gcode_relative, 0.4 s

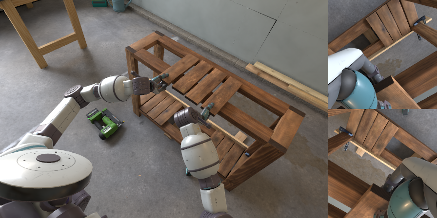R 987 -160 789, 100 1 -1, -1 0 -100, 17, tips 22 38 153, 30 75 155, 6 75 155. L 981 160 792, 100 0 0, 0 0 100, 17, tips 21 -38 153, 30 -76 155, 6 -76 155. Base. Camera 337 -342 1585, 47 36 -80, 67 -74 6

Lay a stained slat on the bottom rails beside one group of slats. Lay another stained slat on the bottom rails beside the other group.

T1 G91 G1 X-4.0 Y-0.1 Z8.6 A0.1 B-3.5 C0.0 S0.3
T1 M100 (thumb) 2.0 19.7 -6.5
T1 M100 (index) 0.1 -12.2 -5.3
T1 M100 (middle) -0.1 -5.7 -3.4
T2 G91 G1 X-4.0 Y-0.1 Z8.5 A-0.2 B-3.8 C0.0 S0.0
T2 M100 (thumb) 3.2 -24.4 -9.7
T2 M100 (index) -0.9 14.8 -7.2
T2 M100 (middle) 0.0 12.9 -3.7
